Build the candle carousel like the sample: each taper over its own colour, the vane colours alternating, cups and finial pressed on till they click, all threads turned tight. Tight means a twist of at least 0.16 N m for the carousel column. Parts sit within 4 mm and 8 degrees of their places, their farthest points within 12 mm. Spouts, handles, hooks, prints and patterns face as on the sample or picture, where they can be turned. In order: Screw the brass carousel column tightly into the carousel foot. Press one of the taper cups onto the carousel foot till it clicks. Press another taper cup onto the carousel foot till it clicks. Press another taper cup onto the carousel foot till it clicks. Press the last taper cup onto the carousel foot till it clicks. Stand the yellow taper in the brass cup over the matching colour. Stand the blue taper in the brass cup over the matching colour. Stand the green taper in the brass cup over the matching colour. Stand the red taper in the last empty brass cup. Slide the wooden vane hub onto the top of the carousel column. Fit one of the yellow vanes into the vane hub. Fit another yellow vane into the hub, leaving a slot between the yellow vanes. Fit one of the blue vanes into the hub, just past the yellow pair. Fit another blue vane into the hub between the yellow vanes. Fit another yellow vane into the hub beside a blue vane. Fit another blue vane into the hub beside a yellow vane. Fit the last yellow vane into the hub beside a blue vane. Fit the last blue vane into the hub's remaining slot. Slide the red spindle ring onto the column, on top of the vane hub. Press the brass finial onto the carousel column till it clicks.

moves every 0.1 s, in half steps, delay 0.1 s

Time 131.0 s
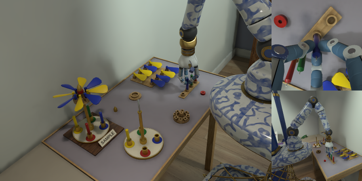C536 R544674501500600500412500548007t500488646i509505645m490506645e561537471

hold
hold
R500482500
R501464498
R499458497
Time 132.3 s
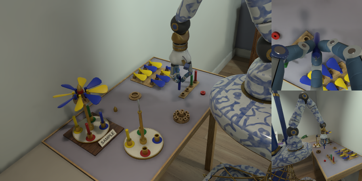C536 R530655477498600501407498535006t500489646i509505645m490506645e566525450

R442494392498482503500
R444500393499482504500
R444506390499482504500
R442512392499486502500
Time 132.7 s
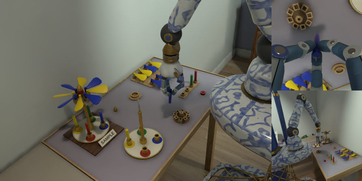C536 R517654453496600500403496522006t500489646i509505645m490506645e564524439

R445518396499490502500
R447526400499494502500
R453532408e457530449
R466530436
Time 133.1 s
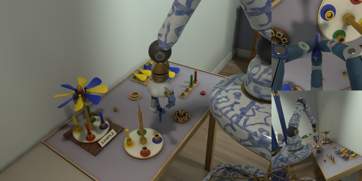C536 R505659430496600500401496516006t500489646i509505645m490506645e556528429

R480524465
R492514487
hold
R500500500
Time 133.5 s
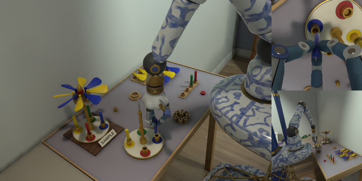C536 R501663423495600500401495516006t500489646i509505645m490506645e550533423

hold
R502502501
R504510501
R506520502
R504520501
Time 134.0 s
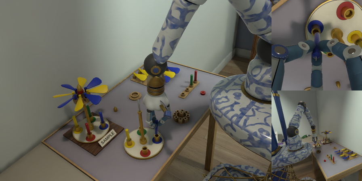C536 R502665423495600500401495516006t500489646i509505645m490506645e549533423

R502514501
R500512500
R497512501t500512493i486491491m514491491
R497508501
